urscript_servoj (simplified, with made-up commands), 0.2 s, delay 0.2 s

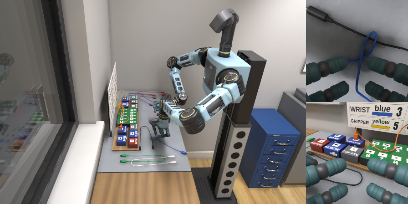R joints 60 44 -124 122 -50 -71 -155, 419 -56 105, 88 42 -20, 43 -90 0, 23, tips 19 -19 109, 19 19 109, -19 20 109, -19 -20 109. L joints 64 35 -97 111 -127 80 16, 393 100 23, 13 6 -99, 42 -91 0, 20, tips 19 18 109, 19 -18 109, -19 -17 109, -19 18 109. Torso joints 739. Base. Camera 524 1174 854, -7 -87 -48, -100 6 4
right: servoj([1.0478, 0.7658, -2.1564, 2.1378, -0.8805, -1.2324, -2.7100])
right: rq_move(203)
right: set_thumb([0.019, -0.019, 0.109])
right: set_index([0.019, 0.019, 0.109])
right: set_middle([-0.019, 0.020, 0.109])
right: set_ring([-0.019, -0.020, 0.109])
left: servoj([1.1148, 0.6159, -1.6906, 1.9300, -2.2110, 1.4001, 0.2818])
left: rq_move(210)
left: set_thumb([0.019, 0.018, 0.109])
left: set_index([0.019, -0.018, 0.109])
left: set_middle([-0.019, -0.017, 0.109])
left: set_ring([-0.019, 0.018, 0.109])
set_torso([0.739])
set_base([0.000, 0.000, 0.0000])

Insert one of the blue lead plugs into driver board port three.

right: rq_move(204)
right: set_ring([-0.019, -0.019, 0.109])
left: servoj([1.1081, 0.6152, -1.6950, 1.9235, -2.2211, 1.3903, 0.2820])
left: rq_move(209)
left: set_middle([-0.019, -0.018, 0.109])
set_base([0.000, 0.000, 0.0001])
